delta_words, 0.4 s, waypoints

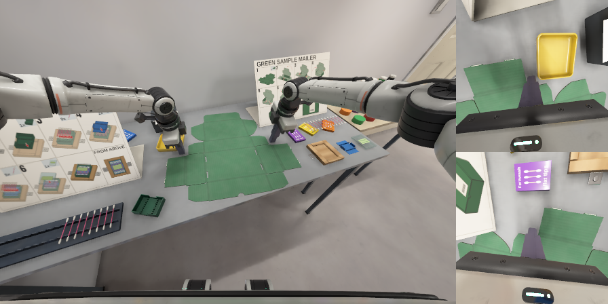R 202 474 506, -4 98 17, 17 17 -97, 0. L -196 474 433, -3 98 18, -17 -18 97, 0. Base. Head 0 48. Camera 496, 0 74 67, 100 0 0

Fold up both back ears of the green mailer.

R left 4 down 11 near 7 open 1 L down 10 near 6 tipaway 0
